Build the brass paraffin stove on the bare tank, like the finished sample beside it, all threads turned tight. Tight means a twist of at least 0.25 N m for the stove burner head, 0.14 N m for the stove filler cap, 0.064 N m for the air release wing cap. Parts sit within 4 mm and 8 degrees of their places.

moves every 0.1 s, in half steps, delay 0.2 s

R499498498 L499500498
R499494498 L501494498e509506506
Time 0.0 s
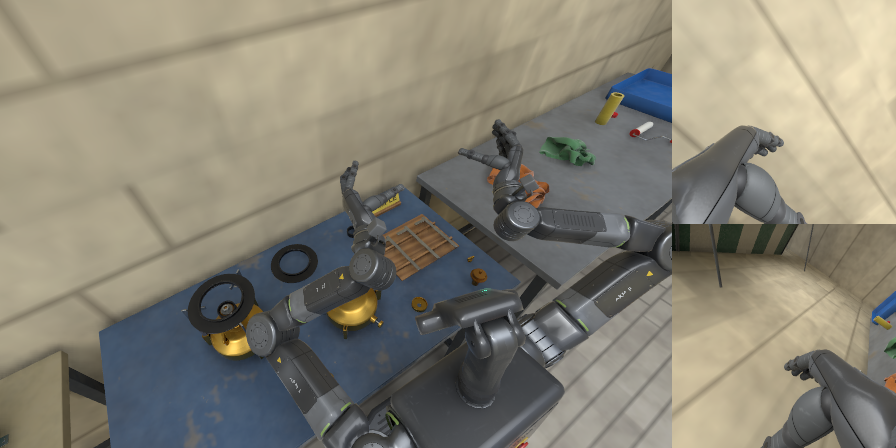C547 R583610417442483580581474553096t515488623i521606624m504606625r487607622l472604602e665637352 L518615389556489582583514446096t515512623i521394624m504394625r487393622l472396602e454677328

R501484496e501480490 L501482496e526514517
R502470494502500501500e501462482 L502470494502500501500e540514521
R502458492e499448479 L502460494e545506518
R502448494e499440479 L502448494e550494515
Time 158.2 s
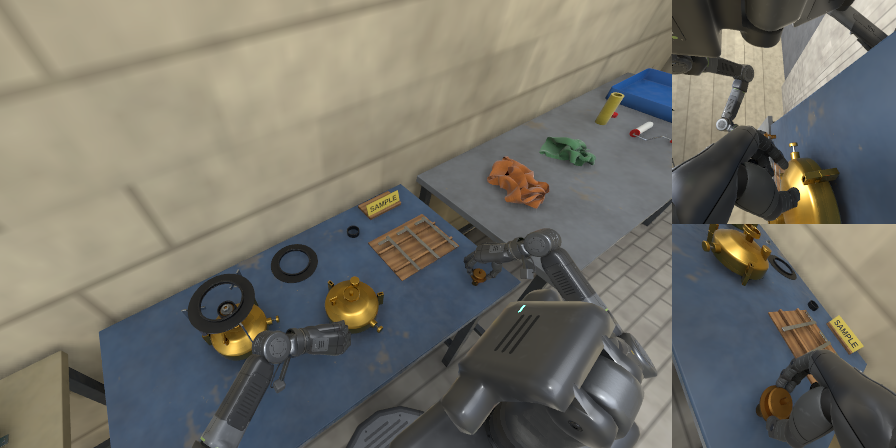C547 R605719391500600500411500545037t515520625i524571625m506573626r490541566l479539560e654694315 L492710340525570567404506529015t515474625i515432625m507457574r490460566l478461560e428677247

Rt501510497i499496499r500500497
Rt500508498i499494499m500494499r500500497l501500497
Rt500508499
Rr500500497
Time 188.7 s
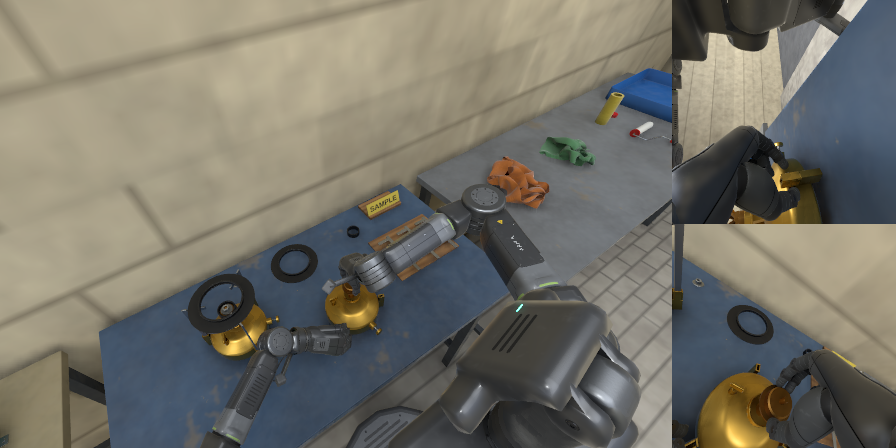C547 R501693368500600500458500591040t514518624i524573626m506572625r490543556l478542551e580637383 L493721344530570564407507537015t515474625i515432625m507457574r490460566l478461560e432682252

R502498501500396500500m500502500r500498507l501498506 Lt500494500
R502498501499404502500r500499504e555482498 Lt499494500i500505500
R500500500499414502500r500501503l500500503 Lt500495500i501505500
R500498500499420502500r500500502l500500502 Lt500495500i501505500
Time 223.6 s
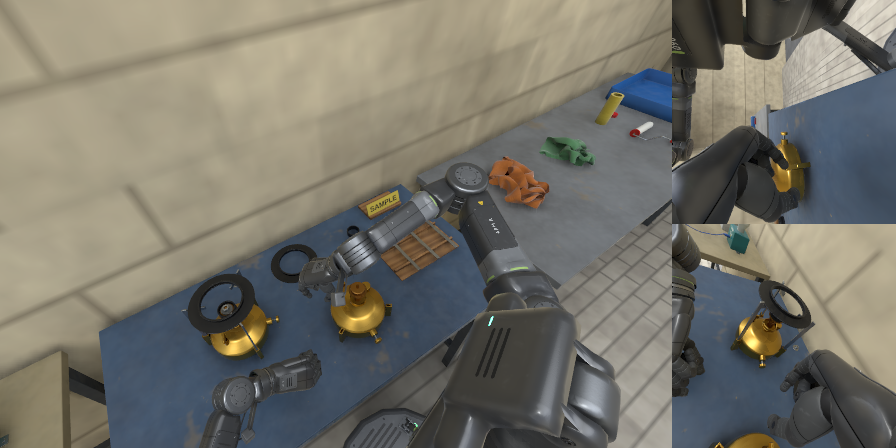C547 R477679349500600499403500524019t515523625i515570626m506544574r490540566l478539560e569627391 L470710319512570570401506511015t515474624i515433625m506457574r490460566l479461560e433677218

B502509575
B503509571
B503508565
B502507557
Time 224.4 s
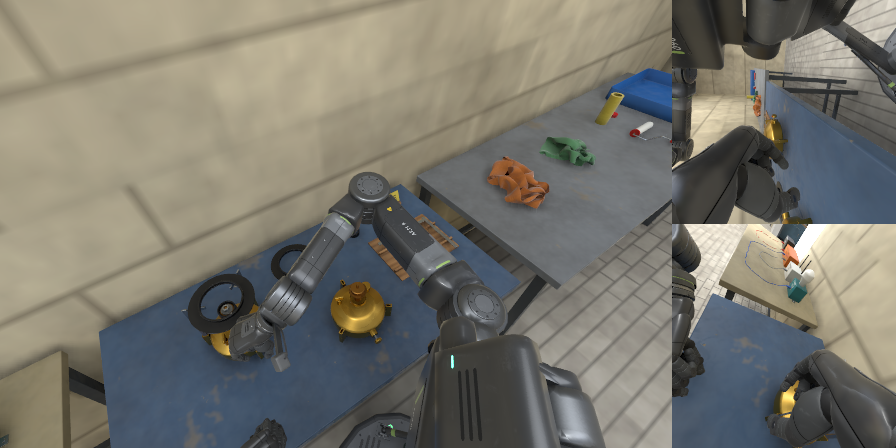C547 R445679312501600500401501484019t515523625i515570626m506544574r490540566l478539560e510627385 L451710281484570569404506471015t515474624i515433625m506457574r490460566l479461560e458677171

hold
hold
L502500500
hold
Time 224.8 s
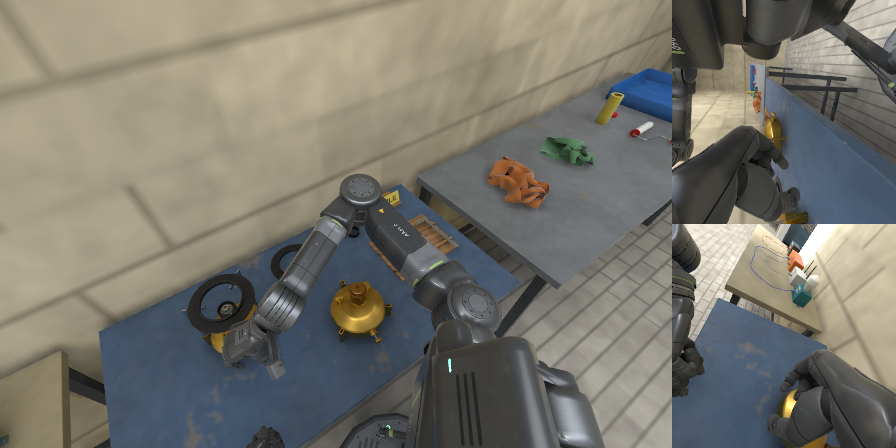C547 R444680311501600500402501482019t515523625i515570626m506544574r490540566l478539560e508627384 L450710280483570569405506470015t515474624i515433625m506457574r490460566l479461560e459677170

hold
R509504517498504502500
R518512537494510503500
R531522566489518506500
R542528590485526509500
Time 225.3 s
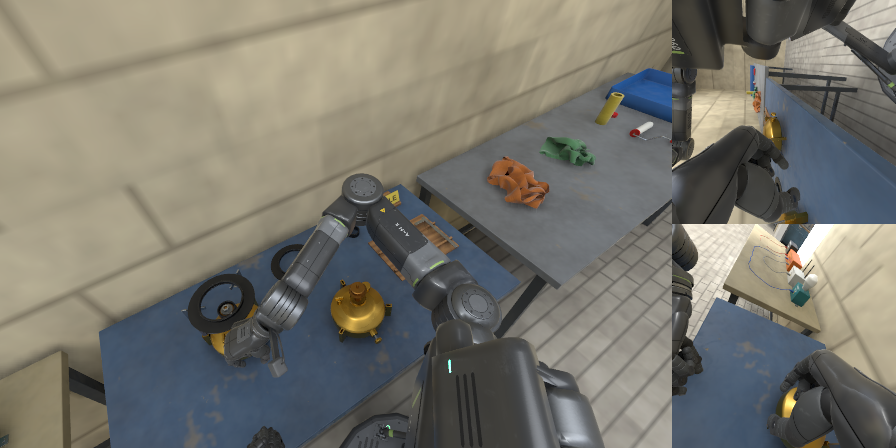C547 R445680313500600499401500484019t515523625i515570626m506544574r490540566l478539560e509627385 L450710280483570569405506470015t515474624i515433625m506457574r490460566l479461560e459677170

R547534608483532509500
R546538614481534509500e639536541
R538542615480536512500e641530529
R530542617480536512500e633524516
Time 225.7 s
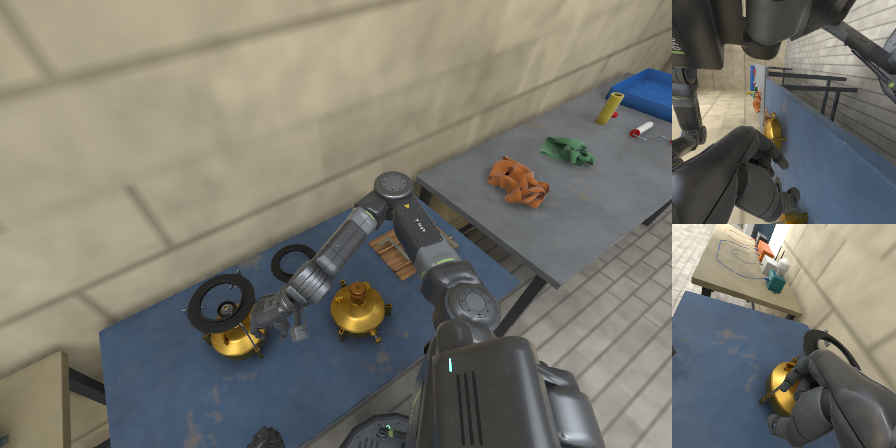C547 R453686331493599488400493504019t515523625i515570626m506544574r490540566l478539560e529635395 L450710280483570569405506470015t515474624i515433625m506457574r490460566l479461560e459677170

R518546617478538512500e606520502
R506548619478542512500
R486550612478544514500
R467548607478544514500
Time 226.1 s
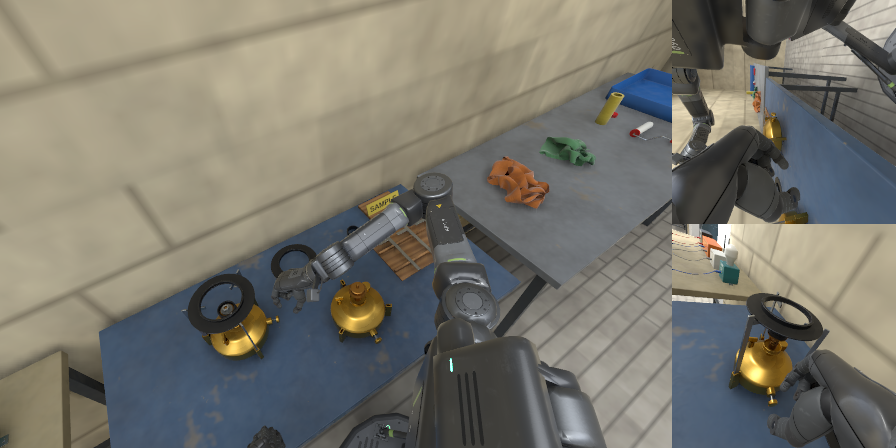C547 R457697359478594475408488536019t515523625i515570626m506544574r490540566l478539560e559641399 L450710280483570569405506470015t515474624i515433625m506457574r490460566l479461560e459677170

R448548598476542514500
R432548589476542514500
R418548579478540512500
R408544568480538512500
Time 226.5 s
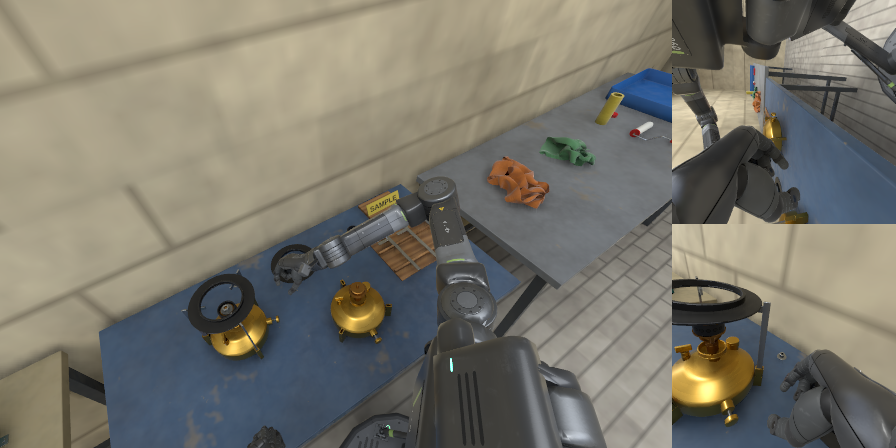C547 R449706377462588470422488561019t515523625i515570626m506544574r490540566l478539560e560644399 L450710280483570569405506470015t515474624i515433625m506457574r490460566l479461560e459677170

R399542560482538511500e407538489
R393540553482538511500e404540482
R394536546484534511500e402544474
R403532539484530511500e407546467
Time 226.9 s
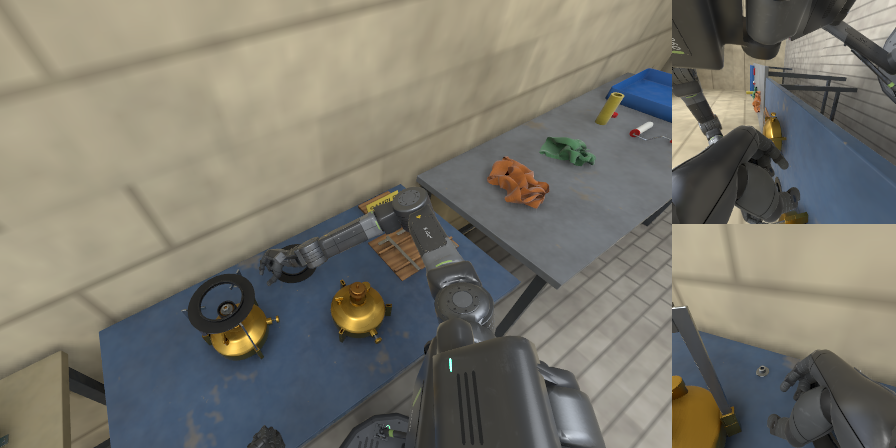C547 R430715391448579469442493581019t515523625i515570626m506544574r490540566l478539560e545651398 L450710280483571569405506470015t515474624i515433625m506457574r490460566l479461560e459677170

R423522527487524508500
R448514517493516505500
R475506506498508502500
R490500500
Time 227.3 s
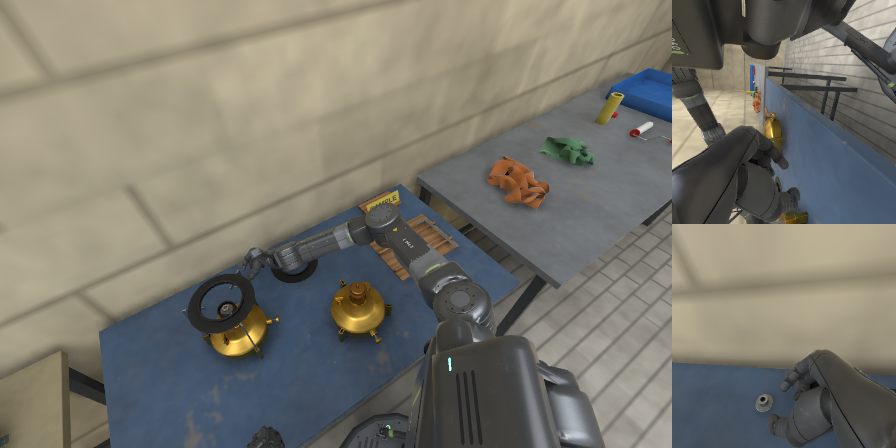C547 R411722400437572472459500591019t515523625i515570626m506544574r490540566l478539560e525660391 L450710280483571569405506470015t515474624i515433625m506457574r490460566l479461560e459677170

R498496498500502500500
hold
hold
hold
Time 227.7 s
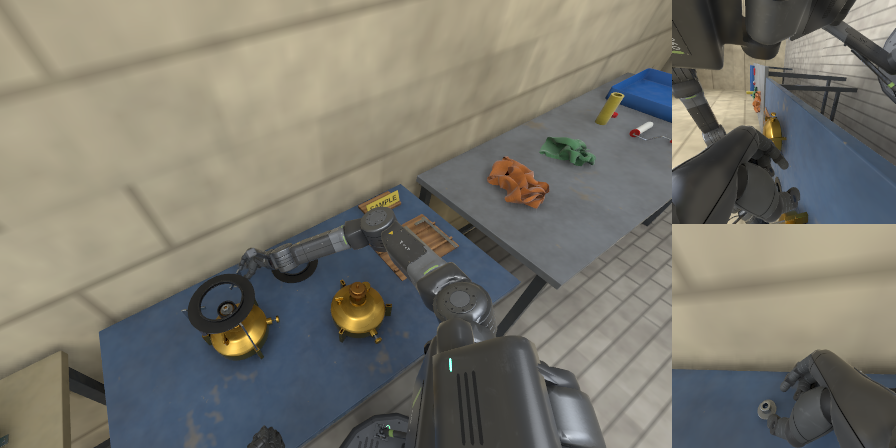C547 R409722400436572473461500592019t515523625i515570626m506544574r490540566l478539560e523661390 L450710280483571569405506470015t515474624i515433625m506457574r490460566l479461560e459677170

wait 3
R500498498
hold
R500498498
hold
hold
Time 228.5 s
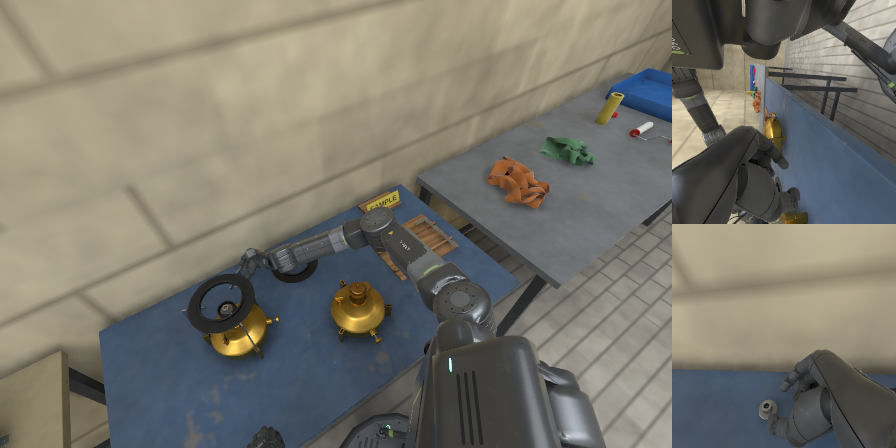C547 R409722400436572473461500592019t515523625i515570626m506544574r490540566l478539560e523660390 L450710280483571569405506470015t515474624i515433625m506457574r490460566l479461560e459677170

R493504497
R485512496
R475522494
R473528494
R474530492
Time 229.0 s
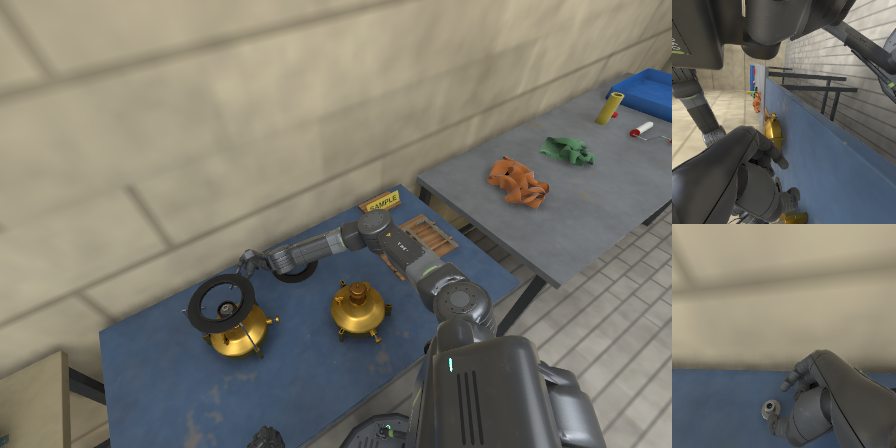C547 R407723399436572473461500592019t515523625i515570626m506544574r490540566l478539560e521661389 L450710280483571569405506470015t515474624i515433625m506457574r490460566l479461560e459677170

R483528493
R489520494
R493514497
hold
